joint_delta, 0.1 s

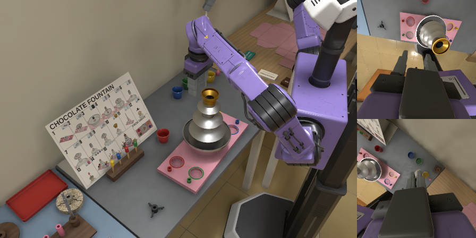R joints 153 59 52 83 -26 -105 25, 538 -365 449, 38 20 -90, 47 -88 0, 7. L joints 158 29 50 97 0 -109 62, 430 132 412, 0 0 -100, -35 -94 0, 46. Torso joints 742. Base. Camera 208 963 1116, 23 -67 -71, -95 -33 0

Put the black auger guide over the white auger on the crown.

R537441513517558481578493 L475585465552406527445500 B500500500
